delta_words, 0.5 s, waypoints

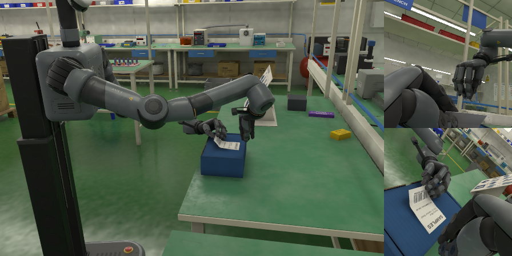R 191 475 1154, 0 100 9, -11 -8 99, 0, tips 16 40 123, 24 51 125, 6 50 124, -13 52 121. L 95 520 1286, 25 30 -92, -74 67 2, 0, tips 17 -39 124, 24 -51 124, 6 -53 123, -13 -51 121. Base. Camera 1413, -1 35 94, 100 2 0

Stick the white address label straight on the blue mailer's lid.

R away 1t501503499i500498499m500500499r500500500 L left 2 near 5 cw 1t501487495i499509496m500501500r500502499 B500500500
